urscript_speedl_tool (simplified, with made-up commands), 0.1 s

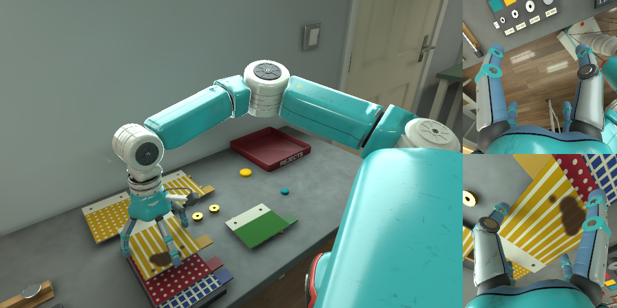R -173 453 451, -1 100 0, -80 -1 -60, 116, tips 0 -64 124, 86 0 116, 0 65 124, -86 0 116. L -305 199 90, 0 100 0, 48 0 88, 126, tips 0 73 123, 73 0 123, 0 -73 123, -73 0 123. Base. Camera 519, -2 50 87, 100 4 0

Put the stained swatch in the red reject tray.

right: speedl(in_tool([0.000, 0.005, -0.022, 0.00, 0.00, 0.00]), a=5)
right: rq_move(51)
right: set_thumb([0.000, 0.000, 0.000])
right: set_index([-0.020, 0.000, 0.008])
right: set_middle([0.000, 0.000, 0.000])
right: set_ring([0.017, 0.000, 0.006])
left: speedl(in_tool([0.000, 0.000, 0.000, 0.00, 0.00, 0.00]), a=5)
left: rq_move(0)
left: set_thumb([0.000, 0.000, 0.000])
left: set_index([0.000, 0.000, 0.000])
left: set_middle([0.000, 0.000, 0.000])
left: set_ring([0.000, 0.000, 0.000])
set_base([0.000, 0.000, 0.00])
